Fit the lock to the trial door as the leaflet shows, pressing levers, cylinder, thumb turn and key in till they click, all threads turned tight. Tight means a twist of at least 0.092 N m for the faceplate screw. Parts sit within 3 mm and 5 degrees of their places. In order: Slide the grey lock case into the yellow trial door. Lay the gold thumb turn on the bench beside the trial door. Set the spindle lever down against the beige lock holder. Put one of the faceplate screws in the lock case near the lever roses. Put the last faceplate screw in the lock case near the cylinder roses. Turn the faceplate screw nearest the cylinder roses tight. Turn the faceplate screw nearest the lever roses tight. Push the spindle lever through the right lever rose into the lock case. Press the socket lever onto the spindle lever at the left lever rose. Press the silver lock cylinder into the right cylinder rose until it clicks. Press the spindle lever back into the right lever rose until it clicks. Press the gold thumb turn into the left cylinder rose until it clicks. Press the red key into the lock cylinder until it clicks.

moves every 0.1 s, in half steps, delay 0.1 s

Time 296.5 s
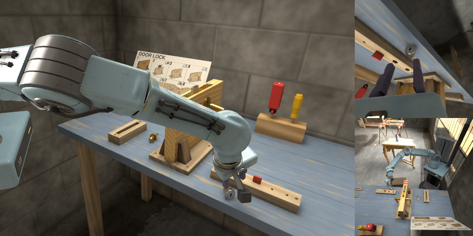C524 R537611374517594529411527463043e457529337

R502502500512516509500
hold
hold
hold
R499518504498502500500
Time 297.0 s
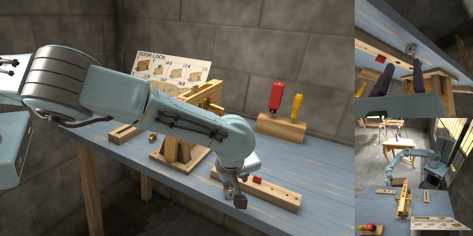C524 R537612374515593535407525473043e457532336

R498538508497502497500e506522501
R498548508e508532502
R501544506e509532506
R502536507e504526507
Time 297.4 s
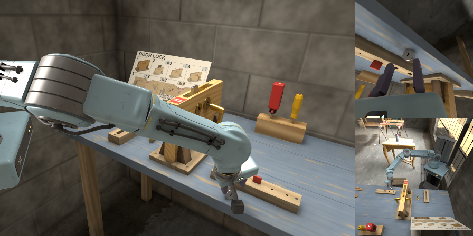C524 R537619375516593533407525474043e458538337

R503526505
R504514501500502500500
R504502501
hold
